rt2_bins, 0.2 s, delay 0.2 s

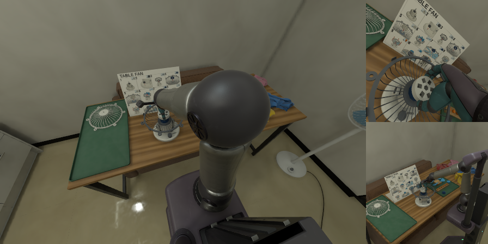R 501 97 178, 0 0 -100, 99 -12 0, 62, tips 15 9 124, 24 86 125, 7 86 126, -10 43 56, -22 42 51. Base. Camera 13 132 706, 59 -18 -79, -30 -95 0

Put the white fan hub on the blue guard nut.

0 128 128 124 128 128 128 130 128 128 128 128 128 128 128 128 128 128 128 128 128 128 128 128 128 128
